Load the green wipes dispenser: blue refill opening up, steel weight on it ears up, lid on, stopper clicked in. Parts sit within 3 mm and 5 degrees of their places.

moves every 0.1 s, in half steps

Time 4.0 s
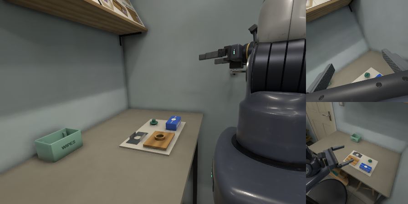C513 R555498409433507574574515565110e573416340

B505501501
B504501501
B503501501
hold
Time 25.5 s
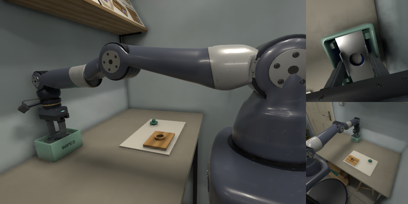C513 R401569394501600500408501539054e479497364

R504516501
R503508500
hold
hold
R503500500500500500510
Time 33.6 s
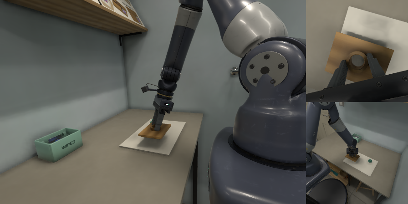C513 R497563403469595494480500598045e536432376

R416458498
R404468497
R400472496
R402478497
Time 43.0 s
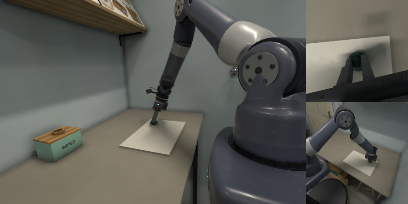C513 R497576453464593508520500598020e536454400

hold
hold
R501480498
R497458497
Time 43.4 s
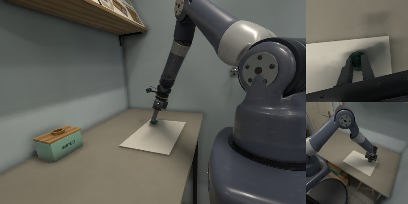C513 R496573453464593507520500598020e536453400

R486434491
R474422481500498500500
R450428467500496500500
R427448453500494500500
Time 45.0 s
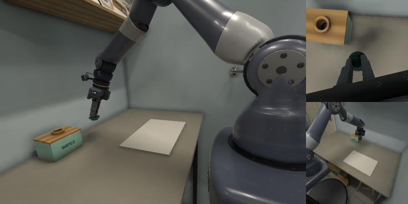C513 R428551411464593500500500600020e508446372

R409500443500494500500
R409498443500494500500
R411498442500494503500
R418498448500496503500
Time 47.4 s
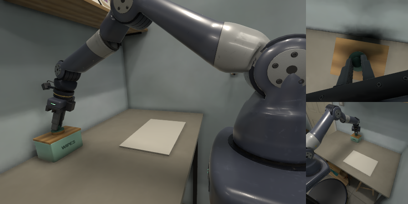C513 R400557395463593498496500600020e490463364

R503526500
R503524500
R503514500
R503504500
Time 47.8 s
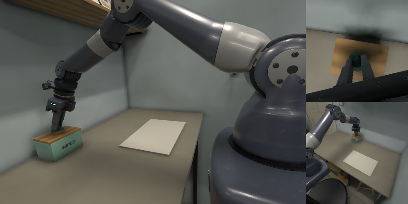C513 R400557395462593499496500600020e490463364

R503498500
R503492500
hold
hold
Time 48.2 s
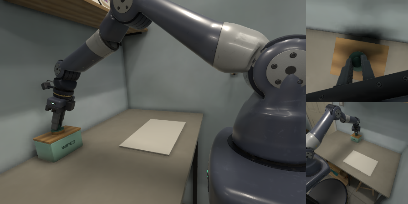C513 R400556395464593498496500600020e490463364

hold
hold
hold
R502500501
R502502501
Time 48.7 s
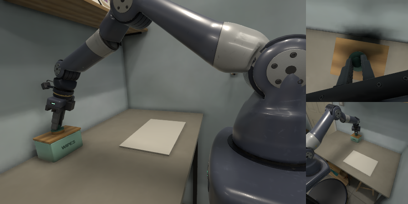C513 R400556395464593499496500600020e490463364

hold
R503498500500500500512
hold
hold
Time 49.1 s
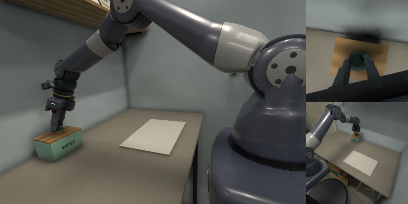C513 R400556395464593498496500600032e490463364

hold
R503496500
R503484500
R503468500500500500528
R512446495
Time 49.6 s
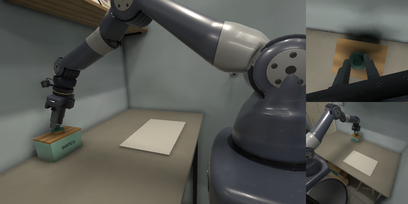C513 R400553395464593498496500600034e491461364

R526430490
R548428483
R566440477
R573448472499500502500
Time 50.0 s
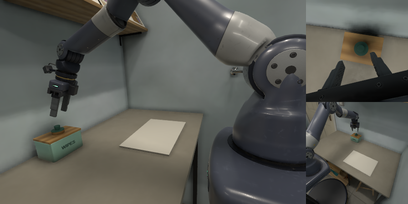C513 R409539391463593499496500600060e500447360

R567456472
R552466481
R536478488
R519488492
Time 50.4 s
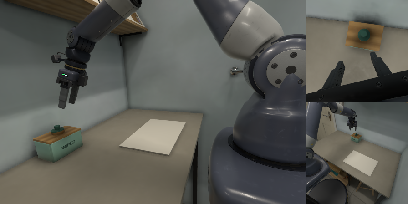C513 R419532387462593498496500600060e510437356

hold
hold
R502500501
hold
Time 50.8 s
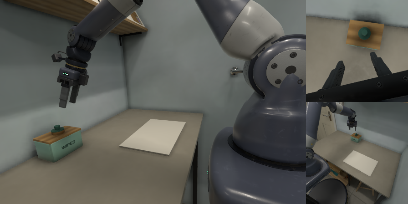C513 R420531386463593498496500600060e510436356

hold
hold
hold
hold
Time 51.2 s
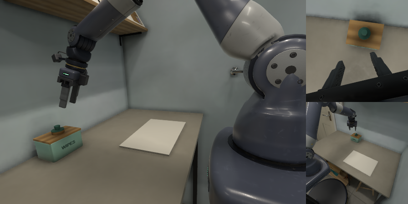C513 R420531386463593498496500600060e510436356

hold
hold
hold
hold
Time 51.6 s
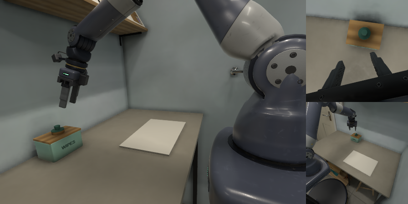C513 R420531386463593498496500600060e510436356

done
